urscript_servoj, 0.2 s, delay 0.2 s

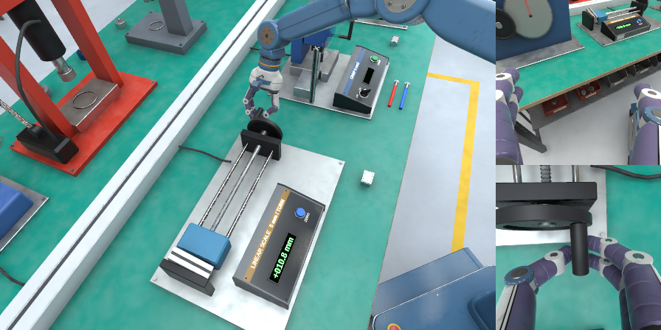R joints 121 69 48 -7 -56 -18, 463 -704 86, 33 18 -93, 70 -70 11, 9, tips 0 -13 145, 12 14 147, -12 13 146. L joints 121 42 70 46 -74 -45, 622 328 223, 30 -87 -40, -95 -29 -8, 126, tips 0 75 145, 12 -74 147, -12 -74 147. Torso joints 766. Camera 663 -58 772, -13 -57 -81, -94 34 -9
servoj([2.1167, 1.2113, 0.8358, -0.1304, -0.9805, -0.3085]) # right
rq_move(236) # right
set_thumb([0.000, -0.013, 0.145]) # right
set_index([0.012, 0.014, 0.147]) # right
set_middle([-0.012, 0.013, 0.146]) # right
servoj([2.1199, 0.7254, 1.2162, 0.7975, -1.2850, -0.7858]) # left
rq_move(0) # left
set_thumb([0.000, 0.075, 0.145]) # left
set_index([0.012, -0.074, 0.147]) # left
set_middle([-0.012, -0.074, 0.147]) # left
set_torso([0.766])

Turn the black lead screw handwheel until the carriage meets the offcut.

servoj([2.3790, 1.2973, 0.9149, -0.4611, -1.1580, -0.0946]) # right
rq_move(232) # right
set_thumb([0.000, -0.015, 0.145]) # right
set_middle([-0.012, 0.014, 0.146]) # right
servoj([2.1177, 0.7252, 1.2143, 0.7989, -1.2859, -0.7863]) # left
